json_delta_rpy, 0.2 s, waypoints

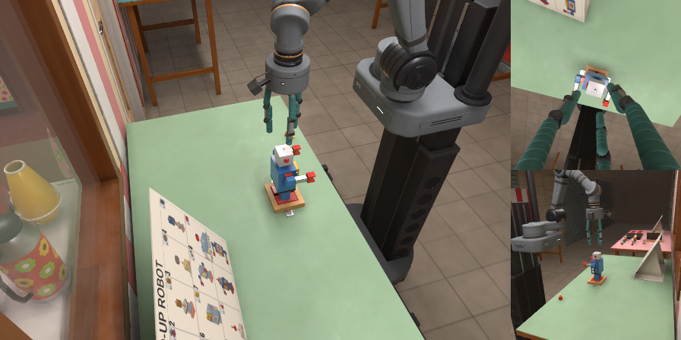R 430 104 265, 1 0 -100, 86 -51 1, 63. Base. Camera 687 822 881, -17 -69 -71, -96 26 -3

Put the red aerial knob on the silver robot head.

{"arm": {"position": {"x": 0.4, "y": 1.2, "z": -0.5}, "rotation": {"roll": -0.1, "pitch": 0.0, "yaw": 0.0}}, "base": {"forward": 0.1, "left": 14.5, "turn_left": -2.2}}
